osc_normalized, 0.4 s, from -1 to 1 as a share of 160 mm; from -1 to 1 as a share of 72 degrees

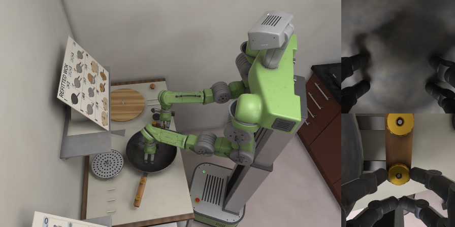R 462 -33 101, 0 1 -100, 15 -99 -1, 23, tips 18 -19 146, 18 21 147, -18 8 142, -18 -8 142. L 490 166 31, 0 0 -100, 13 -99 0, 70, tips 18 43 147, 18 -43 147, -18 -43 147, -18 43 146. Base. Camera 200 825 1327, 16 -61 -78, -96 -29 2

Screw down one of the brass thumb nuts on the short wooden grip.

[0.041, -0.064, 0.001, -0.003, -0.004, 0.556, 0.52, 0.001, -0.025, -0.001, 0.000, 0.023, -0.002, 0.000, 0.080, 0.023, 0.000, -0.075, 0.020, 0.000, 0.000, 0.000, 0.000, 0.000, 0.000, -0.11, 0.000, 0.000, 0.000, 0.000, -0.007, -0.006, 0.000, 0.000, 0.000, 0.000, 0.000, 0.000, 0.000, 0.000, 0.000]
